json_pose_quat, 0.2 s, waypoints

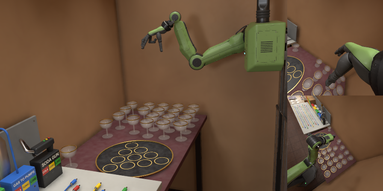R 641 -134 543, 21 9 -97, 98 -7 20, 96, tips 15 -10 124, 24 103 125, 6 104 125, -10 40 66. Base. Camera 343 1644 774, 20 -94 -28, -98 -18 -8
{"arm": {"position": [0.641, -0.134, 0.543], "rotation": [0.039, 0.722, 0.682, 0.106], "gripper": 0.096, "thumb": [0.015, -0.010, 0.124], "index": [0.024, 0.103, 0.125], "middle": [0.006, 0.104, 0.125], "ring": [-0.010, 0.040, 0.066]}, "base": [0.000, 0.000, 0.000]}

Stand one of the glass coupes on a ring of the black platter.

{"arm": {"position": [0.621, -0.149, 0.498], "rotation": [0.045, 0.736, 0.666, 0.117], "index": [0.024, 0.104, 0.125], "middle": [0.006, 0.103, 0.126], "ring": [-0.010, 0.040, 0.067]}}
